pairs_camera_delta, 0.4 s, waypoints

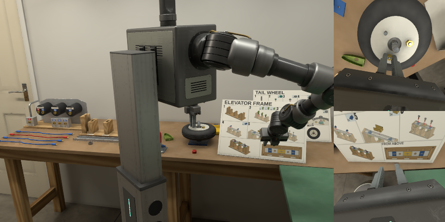R 476 150 1347, 11 49 86, 99 -2 -12, 30. L 149 81 1673, 5 96 27, 40 23 -89, 13. Base. Camera 1444, -5 -96 -27

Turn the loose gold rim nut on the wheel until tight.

R: position x=+0 y=+0 z=+0 rotation rx=+0.1 ry=+0.0 rz=+0.1 | L: position x=+2 y=+0 z=+0 rotation rx=+2.4 ry=+53.5 rz=+14.9 grip=-13 | base forward=+0 left=+0 turn_left=+0.0
